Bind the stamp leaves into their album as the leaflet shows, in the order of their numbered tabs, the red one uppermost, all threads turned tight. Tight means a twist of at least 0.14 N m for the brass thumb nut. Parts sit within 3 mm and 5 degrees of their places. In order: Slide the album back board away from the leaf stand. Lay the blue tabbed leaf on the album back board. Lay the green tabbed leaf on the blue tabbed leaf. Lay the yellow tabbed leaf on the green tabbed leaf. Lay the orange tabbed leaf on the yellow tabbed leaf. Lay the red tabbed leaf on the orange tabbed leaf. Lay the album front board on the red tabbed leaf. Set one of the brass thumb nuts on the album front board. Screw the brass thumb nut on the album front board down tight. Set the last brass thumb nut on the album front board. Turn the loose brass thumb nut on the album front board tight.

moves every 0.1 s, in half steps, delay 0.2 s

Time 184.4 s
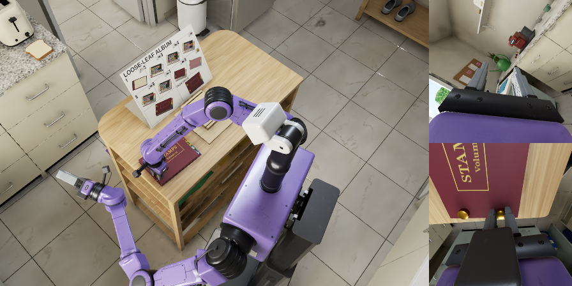C560 R455856413501600500580499439021e514743426 L371809393410480538496593537052e458812297

R500500500500450500510
R500500500500400500500
R501500502500366500500e503516553
R501500502498360501500
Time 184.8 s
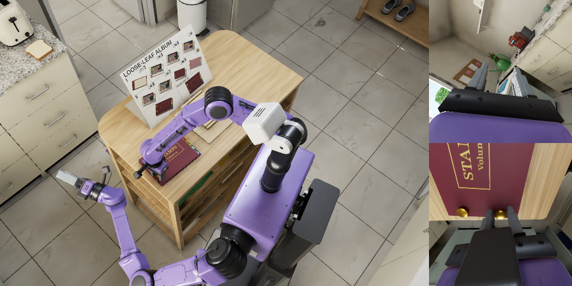C560 R455856413501600500588500453031e514743426 L371809393410480538496593537052e458812297

R500500500498360501500
R500500500500360500500e503528553
R500500500500360500500
R500500500500360500500
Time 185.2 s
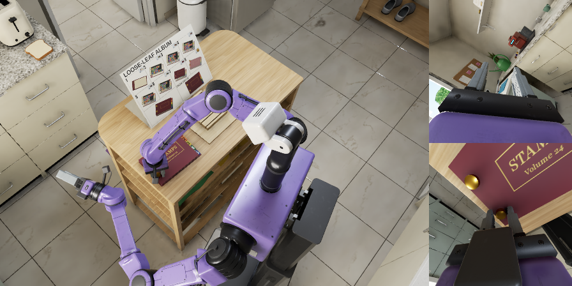C560 R455856413500600500596500529031e515747436 L371809393410481539496593537052e458812297

R500500500500360500500e505538546
R500500500500360500500
R501500502500362500500
R500500500500360500500e508538537
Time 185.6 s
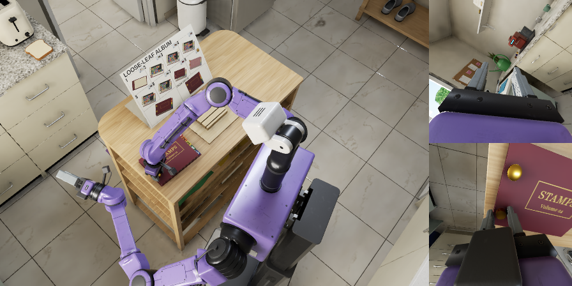C560 R455856413500600500527500596031e515752445 L371809393410481539496593537052e458812297

R500500500500360500500
R500500500500360500500e506544531
R500500500500360500500
R500500500500360500500
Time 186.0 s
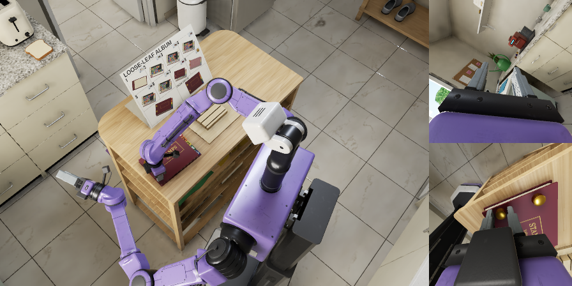C560 R455856413500600500442500581031e517760452 L371809393410480538496593537052e458812297

R500500500500360500500e509536521
R502500499498360501500
R500500500498362501500e506540518
R500500500500360500500
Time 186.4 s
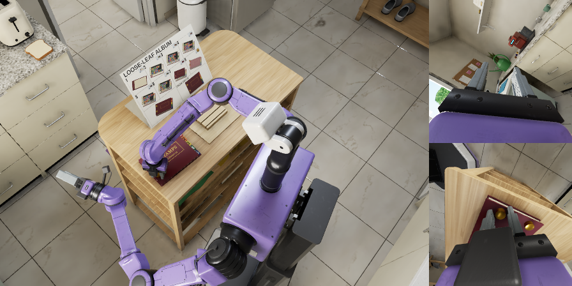C560 R455856413500600500400500506031e518766456 L371809393410481538496593537052e458812297

R501500502501360502500e508534514
R500500500501360502500
R500500500500360500500e507538510
R500498500500376500477
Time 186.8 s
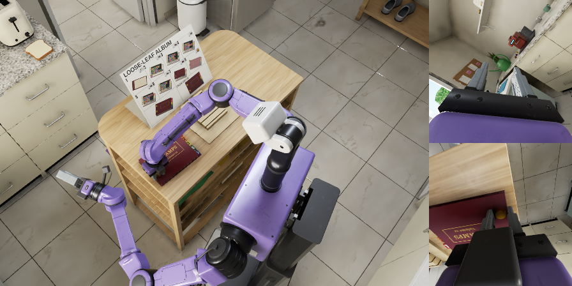C560 R455856413500600500433500426031e519773459 L371809393410481539496593537052e458811297

R503502500500456500500
R500500500500546500500e498490497
R500500500500606500500
R500500500500626500500e494476492
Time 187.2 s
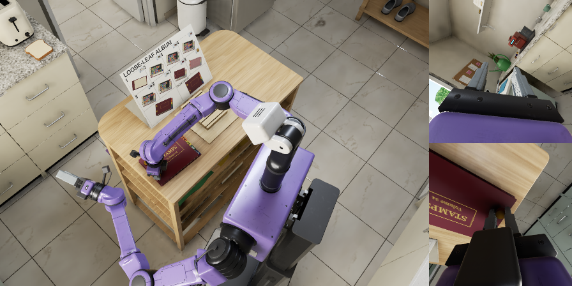C560 R455856413500600500481500402021e520778460 L371809393410480538496593537052e458812297

R500500500500630500500
R500500500500630500500e497472492
R500500500500628500500
R500500500500628500500
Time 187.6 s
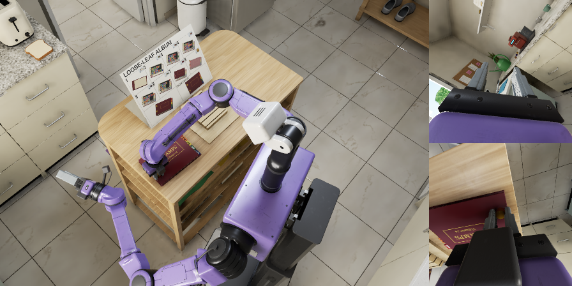C560 R455856413500600500424500435021e519773459 L371809393410480538496593537052e458812297

R500500500500628500500e492466483
R500500500500630500500
R500500500500630500500e493468480
R500500500500630500500
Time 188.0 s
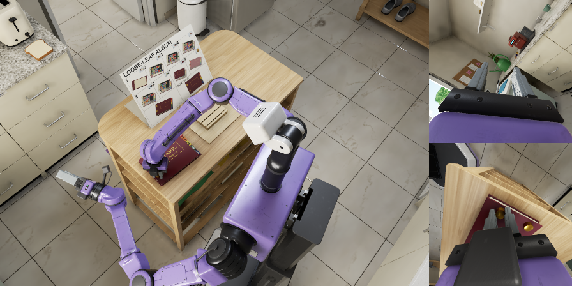C560 R455856413500600500401500511021e518767456 L371809393410480538496593537052e458812297

R499502498500628500500e493472478
R499502498500628500500
R500502500500628500500
R500502500500628500500e493466468
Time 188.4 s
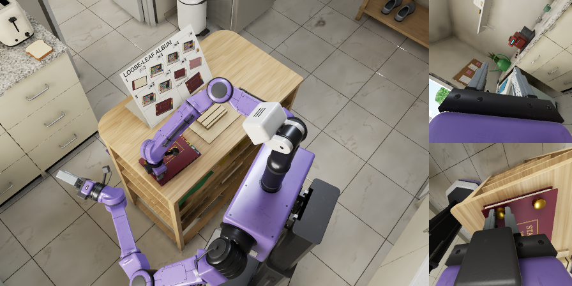C560 R455856413500600500449500586021e517760453 L371809393410480538496593537052e458812297

R500502500500628500500
R500502500500630500500
R500502500500630500500e494470459
R500502500500630500500
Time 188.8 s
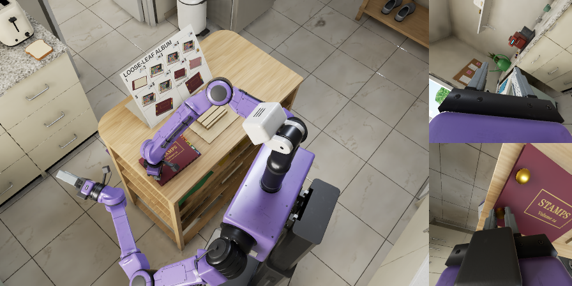C560 R455856413499600500528500596021e516754447 L371809393410480538496593537052e458812297

R500502500499628498500
R498502501500620500500e495476456
R498502501502582499500
R498502501502540499500
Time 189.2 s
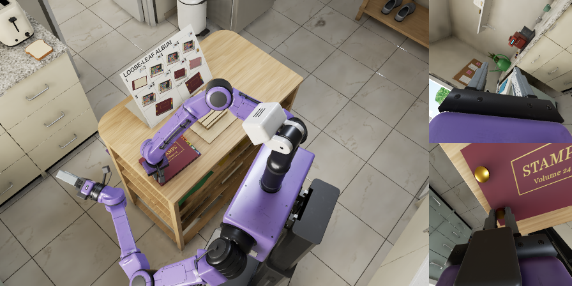C560 R455856413500600500590500544021e515748439 L371809393410480538496593537052e458812297

hold
hold
hold
R500500500500500500500
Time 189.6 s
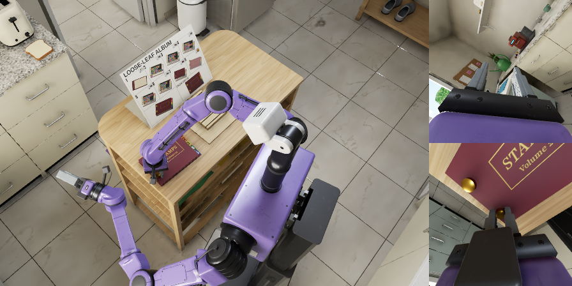C560 R455856413500600500598500518021e514747435 L371809393410480538496593537052e458812297

hold
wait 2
R500500500500450500510
R500500500500402500500
R500500500500370500500e505528549
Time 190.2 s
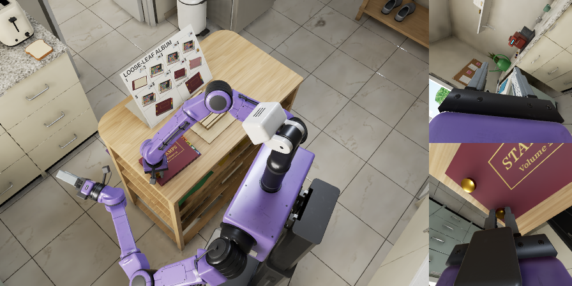C560 R455856413500600500598500519021e514746435 L371809393410480538496593537052e458812297

R500500503500366500500
R500500503500366500500
R500500500500366500500e507536542
R500500500500366500500
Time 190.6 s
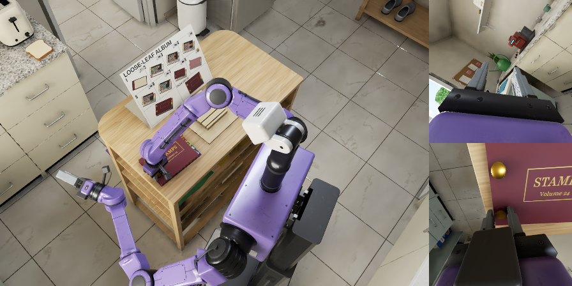C560 R455856413500600500555500583031e515751442 L371809393410481539496593537052e458812297

R500500500500366500500
R500498500500366500500e507540535
R500498500500366500500
R500500500500366500500
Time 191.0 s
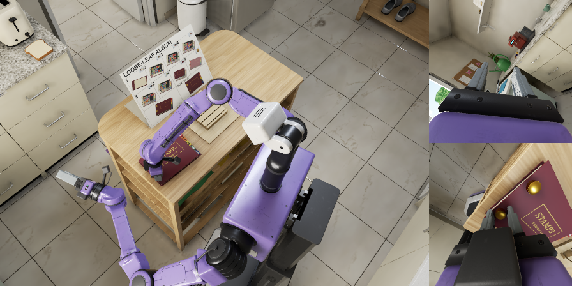C560 R455856413500600500473500596031e516757449 L371809393410481538496593537052e458812297

R500500500500380500477e506532521
R500500500500456500500
R500500500500542500500
R500502500500602500500e497472482
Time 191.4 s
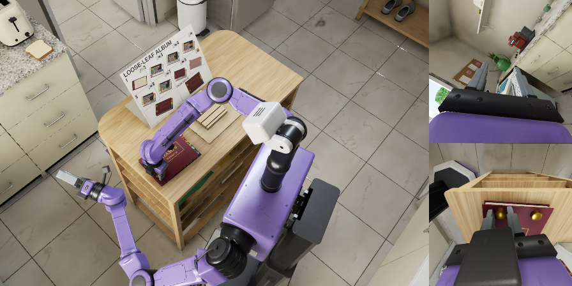C560 R455856413500600500413500549021e517764454 L371809393410480538496593537052e458812297

R500502500500620500500
R500502500500624500500e495470476
R500504500500622500500
R500504500500622500500
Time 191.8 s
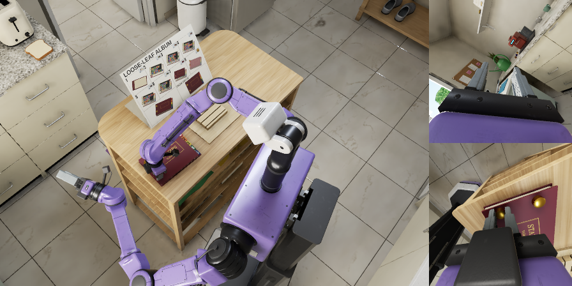C560 R455856413500600500454500589021e517760452 L371809393410480538496593537052e458812297

R500504500500622500500e493470468
R500504500500622500500
R500504500500622500500
R500504500500622500500e494474459
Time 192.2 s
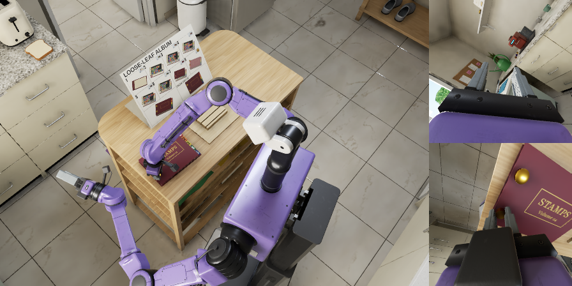C560 R455856413500600500530500595021e516754447 L371809393410480538496593537052e458812297

R500502500502620499500
R500502500500600500500
R500502500500576500500
R500500500500548500500
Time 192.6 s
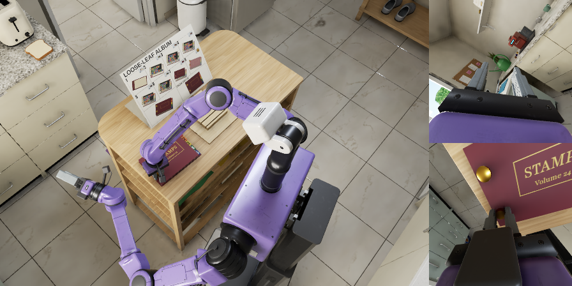C560 R455856413500600500587500549022e515749440 L371809393410480538496593537052e458812297

R500500500500530500500
R500500500500516500500
hold
hold
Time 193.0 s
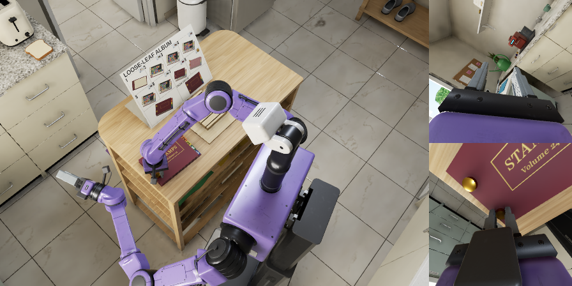C560 R455856413500600500598500520021e514746435 L371809393410480538496593537052e458812297

hold
R500500500500522500500e499500498
R500500500500544500500
R500500500500552500500
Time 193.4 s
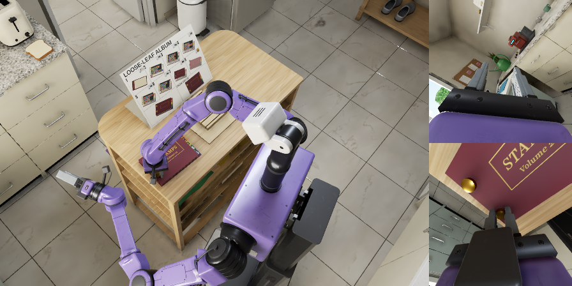C560 R455856413500600500598500518021e514746435 L371809393410480538496593537052e458812297

R500500500500544500500
R500500500500532500500
R500500500500522500500
hold
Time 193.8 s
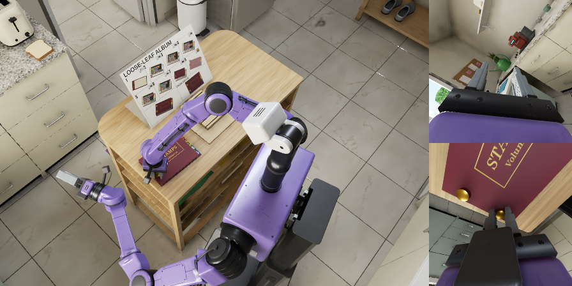C560 R455856413500600500599500489022e514745432 L371809393410480538496593537052e458812297

hold
hold
R500500500500524500500
R500500500500546500500
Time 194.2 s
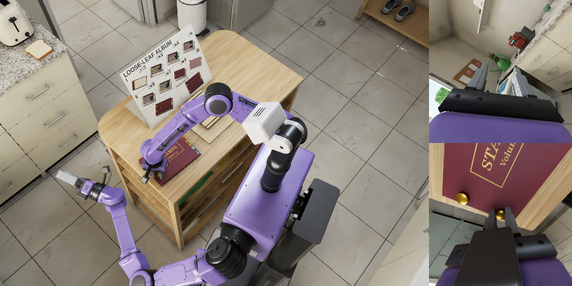C560 R455856413500600500598500483021e514745431 L371809393410480538496593537052e458812297

R500500500500552500500
R500500500500544500500e500496490
R501500502500530500500
R501500502500520500500
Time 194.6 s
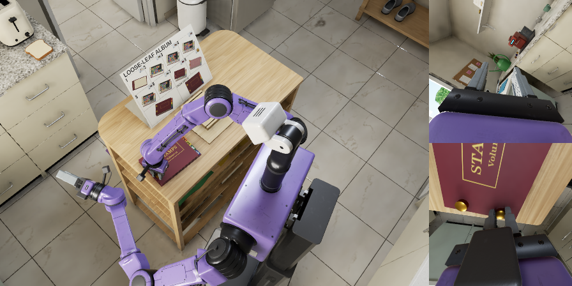C560 R455856413500600500591500459021e514744428 L371809393410480538496593537052e458812297

R501500502500512500500
hold
hold
hold
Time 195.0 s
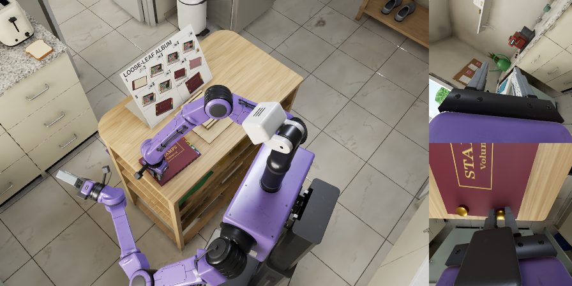C560 R455856413500600500586500449021e514744428 L371809393410480538496593537052e458812297

R500500500500518500500
R500500500500532500500
R500500500500538500500
R500500500500532500500
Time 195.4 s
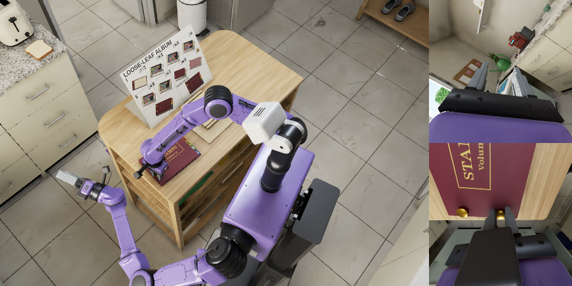C560 R455856413500600500583500444021e514744427 L371809393410481538496593537052e458812297

R500500500500522500500
R500500500500514500500
hold
hold
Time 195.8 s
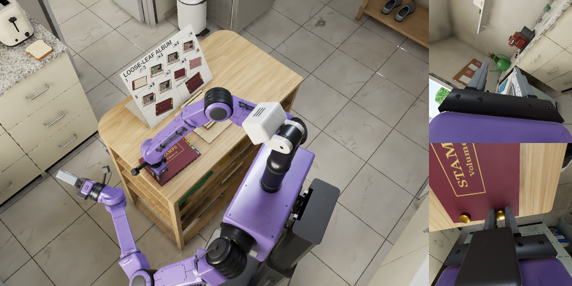C560 R455856413500600500571500430021e514743425 L371809393410480538496593537052e458812297

hold
R501500502501456502510
R501500502501410502500e501508534
R500500500500380500500
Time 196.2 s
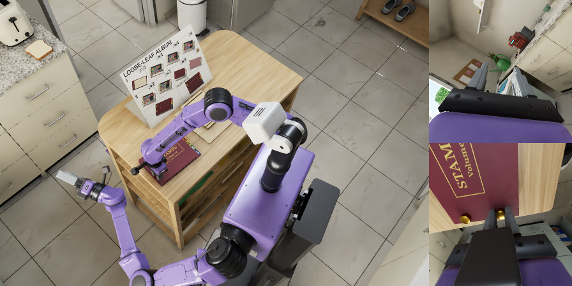C560 R455856413500600500571500429022e514743424 L371809393410480538496593537052e458812297

R500502500500374500500e501520554
R500500500500374500500
R500500500500380500500
R500500500500418500500
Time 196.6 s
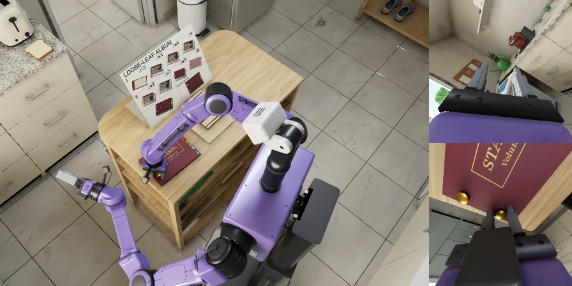C560 R455856413500600500600500495031e514745431 L371809393410480539496593537052e458812297

R500500500500460500500
hold
R502500499500500500469
hold
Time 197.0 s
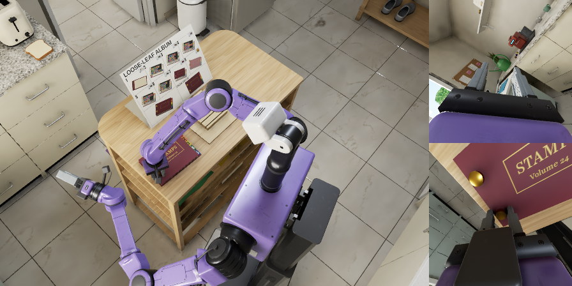C560 R454856413500600500591500541031e515748437 L371809393410481538496593537052e458812297

hold
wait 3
R500500500500512500500
R500500500500524500500e500500497
R500500500500532500500
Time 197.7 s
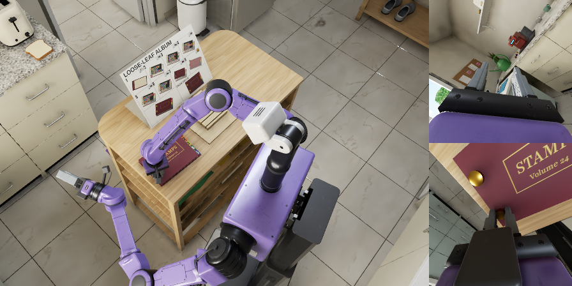C560 R455856413500600500591500541021e515748437 L371809393410481538496593537052e458812297

R500500500500534500500
R500500500500534500500
R500500500500534500500
R500500500500532500500
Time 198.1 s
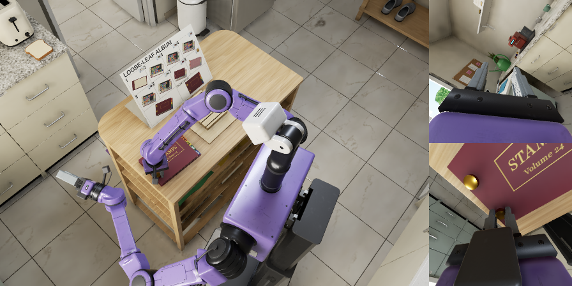C560 R455856413500600500597500525022e514747436 L371809393410480538496593537052e458812297

R500500500500532500500
R500500500500534500500
R500500500500534500500
R500500500500534500500
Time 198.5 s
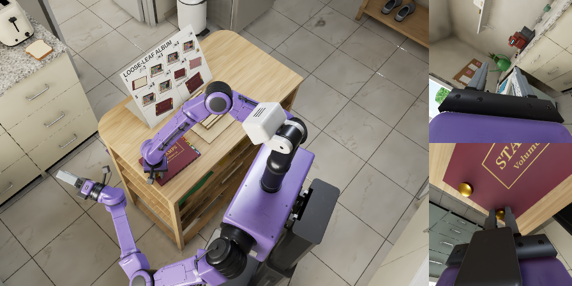C560 R455856413500600500600500504021e514746433 L371809393410480538496593537052e458812297

R501500502500532500500e501496494
R500500500500526500500
R500500500500518500500
R500500500500514500500
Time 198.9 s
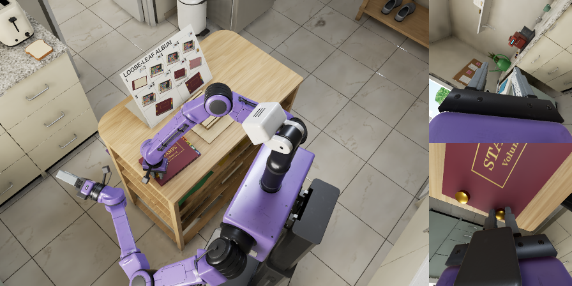C560 R455856413500600500599500484022e514745431 L371809393410480538496593537052e458812297

R500500500500512500500
R500500500500512500500
R500500500500512500500
R501500502500518500500
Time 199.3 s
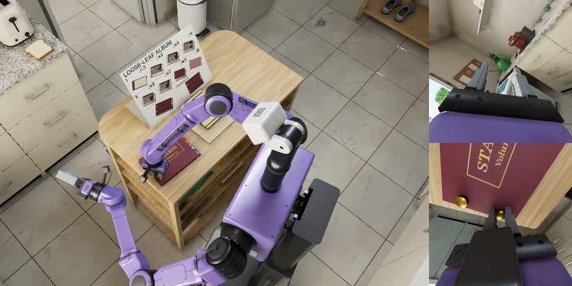C560 R455856413500600500596500474021e514745430 L371809393410480538496593537052e458812297

R501500502500526500500
R500500500500532500500
R500500500500534500500
R500500500500534500500
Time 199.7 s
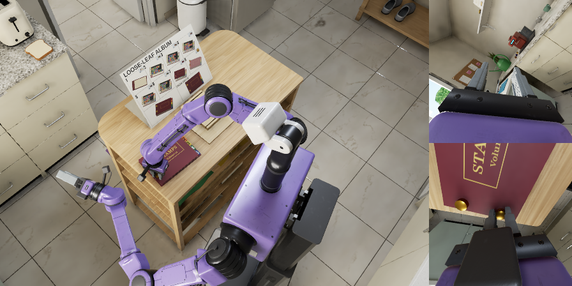C560 R455856413500600500593500463021e514744429 L371809393410480538496593537052e458812297

R500500500500534500500
R500500500500534500500
R500500500501532502500
R500500500501522502500
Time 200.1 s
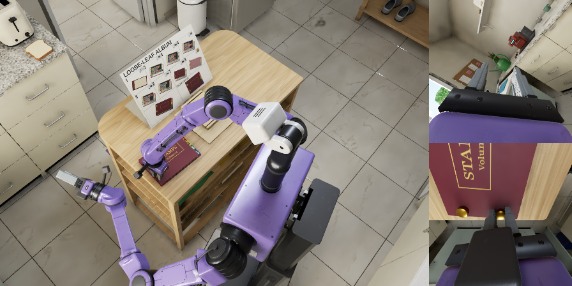C560 R455856413500600500583500445021e514744426 L371809393410480538496593537052e458812297

hold
hold
hold
R501500502500500500515
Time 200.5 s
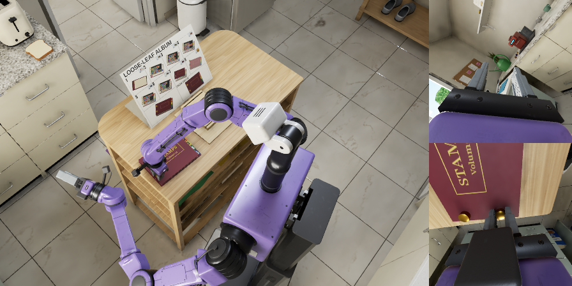C560 R455856413500600500574501433021e514743424 L371809393410480538496593537052e458812297

hold
hold
hold
hold
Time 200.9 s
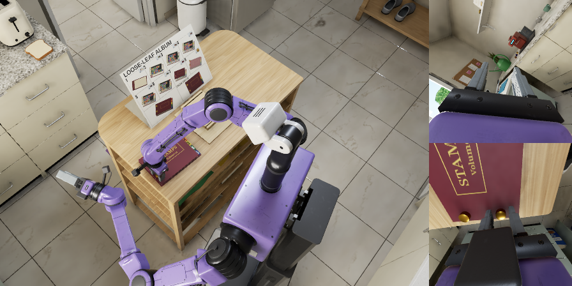C560 R455856413500600500574501433036e514743424 L371809393410480538496593537052e458812297

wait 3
R502500499499454498495e501506527
R502500499499410498500
R500500500500378500500
R498500501500380500500e502518549
R500498500500418500500
